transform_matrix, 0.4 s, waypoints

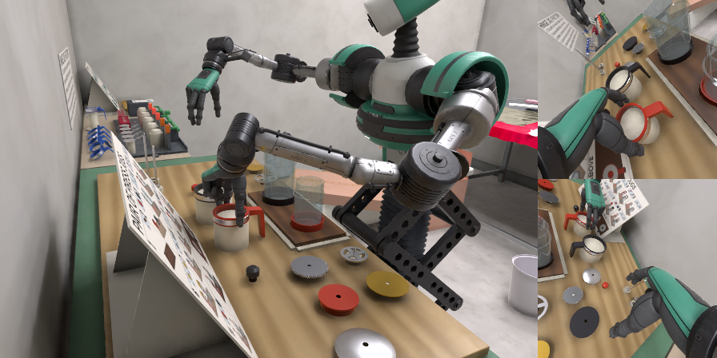R 512 -278 223, -1 0 -100, 77 64 0, 96, tips 15 -9 124, 24 103 125, 6 103 125, -10 41 66, -21 39 60. L 568 103 99, 0 0 -100, -4 100 0, 89, tips 15 5 124, 24 -99 125, 6 -99 125, -10 -40 66, -22 -39 60. Base. Camera 799 831 466, -38 -85 -36, -92 40 1
right matrix: -0.642 0.766 -0.005 0.512 0.766 0.642 -0.001 -0.278 0.002 -0.005 -1.000 0.223; gripper: 0.096; thumb: 0.015 -0.009 0.124; index: 0.024 0.103 0.125; middle: 0.006 0.103 0.125; ring: -0.010 0.041 0.066; little: -0.021 0.039 0.060
left matrix: -0.999 -0.043 -0.001 0.568 -0.043 0.999 0.000 0.103 0.001 0.000 -1.000 0.099; gripper: 0.089; thumb: 0.015 0.005 0.124; index: 0.024 -0.099 0.125; middle: 0.006 -0.099 0.125; ring: -0.010 -0.040 0.066; little: -0.022 -0.039 0.060
base: 0.000 0.000 0.000

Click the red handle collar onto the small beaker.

right matrix: -0.642 0.766 -0.005 0.513 0.766 0.642 -0.001 -0.278 0.003 -0.005 -1.000 0.223; thumb: 0.015 -0.010 0.124; little: -0.021 0.039 0.059
left gripper: 0.073; thumb: 0.015 -0.005 0.124; index: 0.024 -0.090 0.126; middle: 0.006 -0.090 0.125; ring: -0.010 -0.041 0.066; little: -0.021 -0.039 0.059
